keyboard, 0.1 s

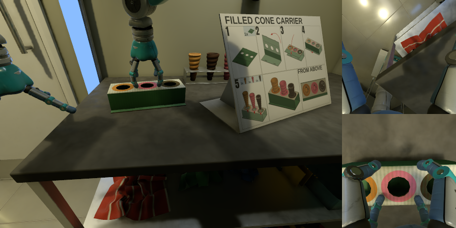R -84 161 499, -3 98 18, 82 13 -55, 88, tips 0 -49 123, 48 0 123, 0 53 123, -50 0 124. L -334 192 282, 0 100 0, -18 0 98, 126, tips 0 105 99, 104 0 100, 0 -104 100, -103 0 102. Base. Head -30 32. Camera 243, 0 52 85, 100 0 0

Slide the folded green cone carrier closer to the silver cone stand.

R> a1 r1 w6 x16 middle 0 -1 0
